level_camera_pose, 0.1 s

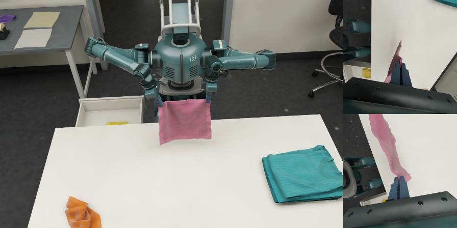R -99 1147 1205, 34 94 -4, -9 0 -100, 3. L 134 1130 1203, -9 99 -8, 3 -8 -100, 3. Base. Camera 2281, -3 71 70, 100 4 0
R475787551534594496491500400003 L533783551491599492503492400003 B500500500

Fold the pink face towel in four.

R474786553526596498495500400000 L534785554491599495503495400000
